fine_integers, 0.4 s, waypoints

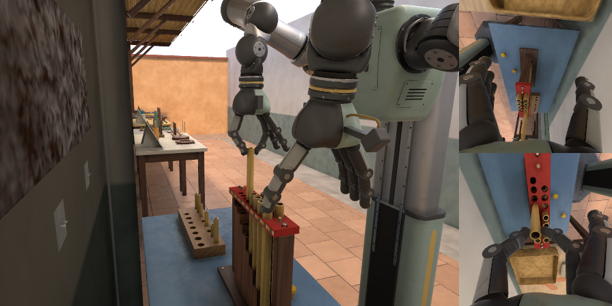R 447 32 430, -1 0 -100, -100 0 1, 14, tips 0 -17 145, 23 84 143, 0 15 146, -23 88 141. L 476 356 415, -1 -17 -99, 100 -1 -1, 126, tips 0 76 145, 23 -74 147, 0 -74 147, -23 -74 147. Base. Camera 728 721 567, -30 -93 -20, -95 31 0
44712,3168,43005,22182,-22227,-128,1416,0,-1699,14487,2303,8368,14259,0,1487,14611,-2303,8780,14061,47558,35594,41543,21448,21324,-1941,12610,0,7574,14486,2303,-7408,14653,0,-7408,14653,-2303,-7408,14653,0,0,0

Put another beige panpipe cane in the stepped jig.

44704,3259,37786,22095,-22295,-129,0,0,-1249,14354,2303,8335,14277,0,800,14384,-2303,8748,14081,47551,35582,41545,21452,21331,-1933,12610,0,7575,14486,2303,-7408,14653,0,-7408,14653,-2303,-7408,14653,0,-6,3
